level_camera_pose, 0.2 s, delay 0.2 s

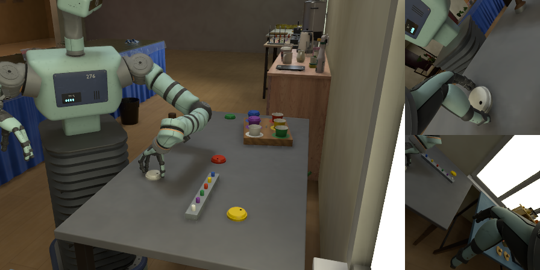R -475 361 841, 0 100 0, 88 0 -47, 81, tips 13 -10 103, 18 89 104, 3 90 105. L -169 556 1120, 0 100 0, 84 0 -54, 64, tips 13 -1 105, 20 -77 107, 6 -78 105. Base. Camera 575, 0 35 94, 100 0 0
R381590460500600500588500453081t500500500i500500500m500500500 L458639530500600500584500446064t500500500i500500500m500500500 B500500500

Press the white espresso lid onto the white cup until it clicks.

L458641530500600500584500446040t500495500i500507499m500505500
